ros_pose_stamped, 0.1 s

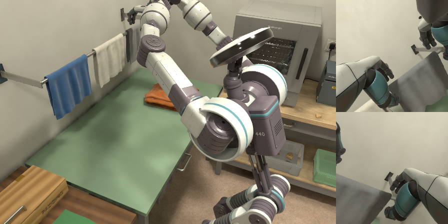R 969 -512 1372, 41 -3 -91, 91 -7 41, 56, tips 21 20 153, 30 96 155, 6 96 155. L 921 -306 1369, 41 3 -91, -91 -5 -41, 56, tips 21 -20 154, 30 -96 155, 6 -96 154. Base. Camera -285 977 1938, 49 -66 -57, -80 -61 1
right_pose: {position: {x: 0.9690, y: -0.5122, z: 1.3721}, orientation: {x: 0.717, y: 0.664, z: 0.143, w: 0.156}}
right_gripper: {position: 0.0562}
right_thumb: {thumb_x: 0.0212, thumb_y: 0.0196, thumb_z: 0.1530}
right_index: {index_x: 0.0301, index_y: 0.0963, index_z: 0.1547}
right_middle: {middle_x: 0.0057, middle_y: 0.0962, middle_z: 0.1545}
left_pose: {position: {x: 0.9211, y: -0.3062, z: 1.3693}, orientation: {x: -0.711, y: 0.671, z: -0.143, w: 0.153}}
left_gripper: {position: 0.0555}
left_thumb: {thumb_x: 0.0213, thumb_y: -0.0202, thumb_z: 0.1535}
left_index: {index_x: 0.0299, index_y: -0.0960, index_z: 0.1548}
left_middle: {middle_x: 0.0057, middle_y: -0.0962, middle_z: 0.1545}
base: {forward: 0.0000, left: 0.0000, turn_left: 0.000}

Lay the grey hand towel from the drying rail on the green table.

right_pose: {position: {x: 1.0004, y: -0.5072, z: 1.3729}, orientation: {x: 0.717, y: 0.662, z: 0.144, w: 0.161}}
right_gripper: {position: 0.0561}
right_thumb: {thumb_x: 0.0213, thumb_y: 0.0193, thumb_z: 0.1530}
right_index: {index_x: 0.0300, index_y: 0.0963, index_z: 0.1547}
left_pose: {position: {x: 0.9522, y: -0.3015, z: 1.3693}, orientation: {x: -0.710, y: 0.671, z: -0.147, w: 0.155}}
left_gripper: {position: 0.0553}
left_thumb: {thumb_x: 0.0214, thumb_y: -0.0199, thumb_z: 0.1535}
base: {forward: -0.0001, left: -0.0001, turn_left: 0.000}
